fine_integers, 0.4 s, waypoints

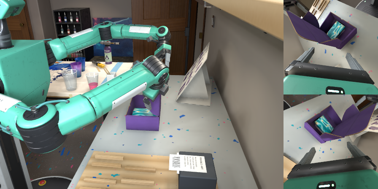R 692 -21 202, 0 67 -74, 49 65 58, 110. L 691 308 205, -1 -67 -74, -50 65 -57, 110. Base. Camera 749 -879 598, -12 90 -41, 99 13 -2
69181,-2112,20202,-7081,-26823,-10272,10970,69125,30763,20528,7088,-26701,10149,10979,0,0,0

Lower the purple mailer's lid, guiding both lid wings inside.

69261,322,20207,-6966,-26831,-10230,10970,68891,26856,20323,7199,-26782,10146,10979,3,7,0
